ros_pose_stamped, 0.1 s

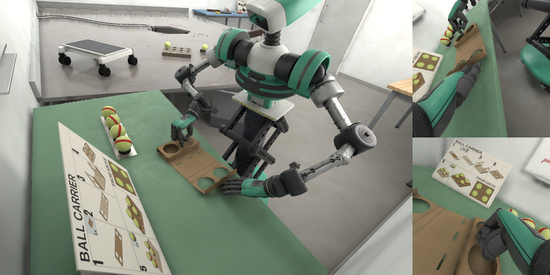R 504 -51 38, 33 24 -91, 95 -9 31, 0, tips 22 44 81, 19 41 122, 6 44 74, -10 40 66, -22 39 59. L 477 301 -8, 0 2 -100, -16 99 2, 29, tips 55 -104 74, 27 -143 97, 4 -153 102, -18 -145 98, -39 -123 85. Base. Camera 954 477 613, -60 -52 -60, -71 70 10
right_pose: {position: {x: 0.5038, y: -0.0508, z: 0.0377}, orientation: {x: 0.708, y: 0.675, z: 0.207, w: 0.024}}
right_gripper: {position: 0.0000}
right_thumb: {thumb_x: 0.0215, thumb_y: 0.0444, thumb_z: 0.0806}
right_index: {index_x: 0.0185, index_y: 0.0412, index_z: 0.1216}
right_middle: {middle_x: 0.0061, middle_y: 0.0437, middle_z: 0.0743}
right_ring: {ring_x: -0.0096, ring_y: 0.0400, ring_z: 0.0663}
right_little: {little_x: -0.0223, little_y: 0.0390, little_z: 0.0593}
left_pose: {position: {x: 0.4768, y: 0.3012, z: -0.0077}, orientation: {x: -0.081, y: 0.997, z: 0.008, w: 0.002}}
left_gripper: {position: 0.0293}
left_thumb: {thumb_x: 0.0554, thumb_y: -0.1038, thumb_z: 0.0740}
left_index: {index_x: 0.0265, index_y: -0.1430, index_z: 0.0965}
left_middle: {middle_x: 0.0041, middle_y: -0.1533, middle_z: 0.1024}
left_ring: {ring_x: -0.0177, ring_y: -0.1446, ring_z: 0.0977}
left_little: {little_x: -0.0394, little_y: -0.1231, little_z: 0.0850}
base: {forward: 0.0000, left: 0.0000, turn_left: 0.000}

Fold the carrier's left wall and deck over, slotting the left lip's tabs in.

right_pose: {position: {x: 0.5007, y: -0.0494, z: 0.0232}, orientation: {x: 0.709, y: 0.677, z: 0.198, w: 0.019}}
right_thumb: {thumb_x: 0.0215, thumb_y: 0.0445, thumb_z: 0.0807}
right_index: {index_x: 0.0197, index_y: 0.0345, index_z: 0.1181}
right_middle: {middle_x: 0.0062, middle_y: 0.0436, middle_z: 0.0747}
right_ring: {ring_x: -0.0097, ring_y: 0.0400, ring_z: 0.0665}
right_little: {little_x: -0.0219, little_y: 0.0387, little_z: 0.0597}
left_pose: {position: {x: 0.4773, y: 0.2986, z: -0.0078}, orientation: {x: -0.081, y: 0.997, z: 0.007, w: 0.001}}
left_gripper: {position: 0.0295}
left_thumb: {thumb_x: 0.0554, thumb_y: -0.1037, thumb_z: 0.0741}
left_index: {index_x: 0.0264, index_y: -0.1429, index_z: 0.0974}
left_middle: {middle_x: 0.0041, middle_y: -0.1543, middle_z: 0.1004}
left_ring: {ring_x: -0.0174, ring_y: -0.1443, ring_z: 0.0978}
left_little: {little_x: -0.0394, little_y: -0.1232, little_z: 0.0848}
base: {forward: 0.0000, left: -0.0001, turn_left: -0.001}
